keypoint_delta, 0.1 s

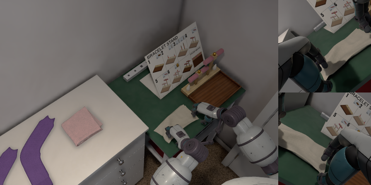R 333 1307 695, -11 99 13, -66 -17 73, 35, tips 22 30 153, 30 85 154, 6 85 154. L 190 1308 568, -9 99 14, 50 17 -85, 35, tips 22 -30 153, 30 -85 155, 6 -85 155. Base. Camera 1364, 0 83 55, 100 0 0

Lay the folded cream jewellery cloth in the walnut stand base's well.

R487500515515498483520510477t500500500i500500500m500500500 L490500516510497480514510473t500500500i500499500m500500500 B500500500
